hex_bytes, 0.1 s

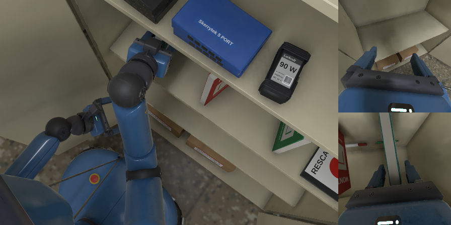R -11 822 379, 34 54 77, -92 0 40, 54. L -157 1153 260, 77 53 35, 35 10 -93, 94. Camera 1870, 0 98 22, 100 0 0

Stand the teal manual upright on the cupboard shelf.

83E7FF7C68008008006BD800800800800800800000
